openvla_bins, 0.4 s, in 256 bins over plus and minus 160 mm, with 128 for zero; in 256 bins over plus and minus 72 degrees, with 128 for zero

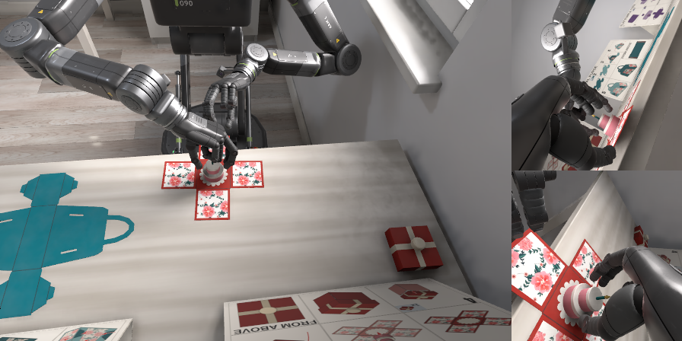R -100 -18 721, 6 78 62, 100 -9 3, 48, tips 14 15 125, 24 78 126, 6 78 126, -10 40 60, -22 40 54. L -92 -128 808, -8 100 -3, 56 7 83, 52, tips 15 -13 124, 24 -81 125, 6 -80 125, -10 -40 66, -22 -39 60. Base. Camera 638, 6 -55 -83

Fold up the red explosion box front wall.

128 125 126 128 128 128 138 128 128 128 128 128 128 128 128 128 128 128 130 129 128 130 128 128 128 128 128 128 138 128 128 128 128 128 128 128 128 128 128 128 128 128 128 128 128 128 128
